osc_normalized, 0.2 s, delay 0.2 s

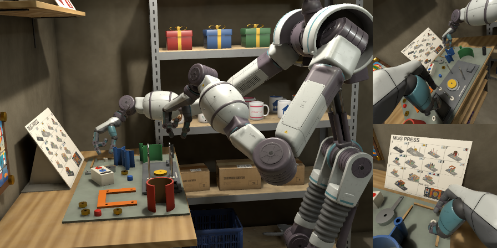R 891 -398 60, 0 44 -90, 100 2 0, 18, tips 21 31 153, 23 84 154, 9 54 93. L 567 -10 220, 0 0 -100, -90 44 0, 14, tips 22 -34 153, 23 -83 155, 9 -54 92. Base. Camera 656 1652 623, -7 -97 -22, -100 8 -3

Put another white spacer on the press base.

[-0.009, -0.004, -0.081, 0.000, 0.000, -0.007, 0.70, 0.000, 0.000, 0.000, 0.000, 0.000, 0.000, 0.000, 0.000, 0.000, 0.000, 0.000, 0.000, 0.000, 0.000, 0.000, 0.76, 0.000, 0.000, 0.000, 0.000, 0.000, 0.000, 0.000, 0.000, 0.000, 0.000, 0.000, 0.000]
